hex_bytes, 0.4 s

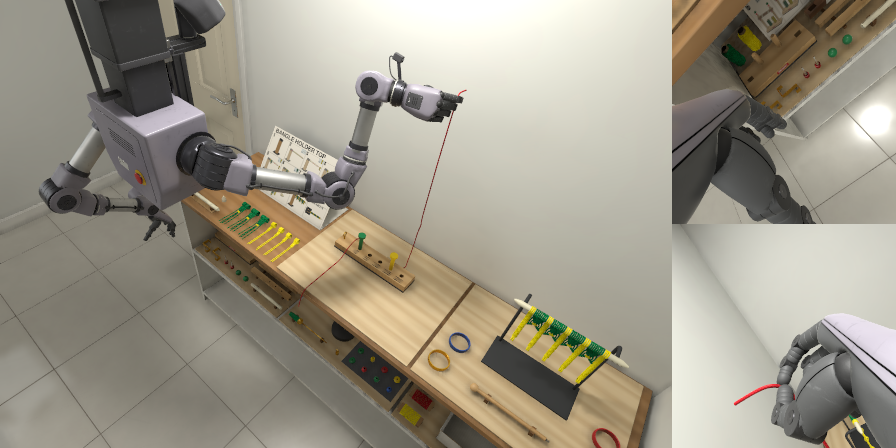R 342 457 951, 93 24 28, 33 -23 -91, 0, tips 16 40 108, 21 53 109, 5 44 65, -12 42 57, -28 40 52. L -656 1272 1209, -29 92 -26, -63 -39 -67, 96, tips 15 12 123, 26 -105 124, 5 -106 125, -16 -106 122, -40 -102 103. Base. Camera 2012, 5 69 72, 100 -7 0

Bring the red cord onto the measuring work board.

58968C61D71B81A7D6FEE800800800800800800800800800800800800800800800800800800800800800000800800800800800800800800800800800800800800800800800800
